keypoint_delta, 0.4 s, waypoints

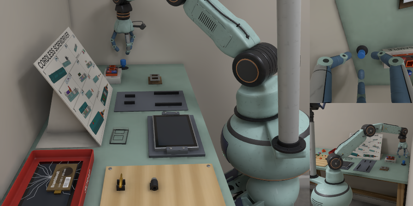R -145 425 1430, -1 99 10, -61 8 -79, 55, tips 0 -36 147, 31 17 147, -31 18 147. Base. Camera 526, 0 45 89, 100 0 0

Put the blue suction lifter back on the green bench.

R510482499503500502498500495t500501500i500500500m500500500 B500500500
